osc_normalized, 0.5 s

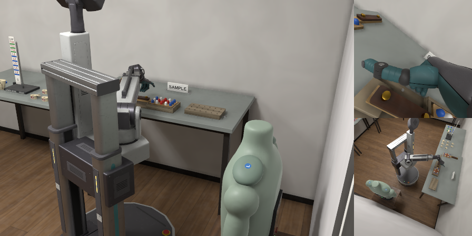R 560 426 839, 6 8 -99, 95 32 8, 10, tips 110 5 74, 19 30 94, 5 30 93, -9 29 92, -37 116 86. Base. Camera -989 -1330 1673, 67 62 -40, 69 -73 2

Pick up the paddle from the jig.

[-0.015, 0.031, -0.013, 0.005, -0.002, 0.016, 1.00, 0.061, 0.090, -0.178, 0.000, 0.000, 0.000, 0.000, 0.000, 0.000, 0.000, 0.000, 0.000, -0.004, 0.019, -0.018, 0.000, 0.000, 0.000]
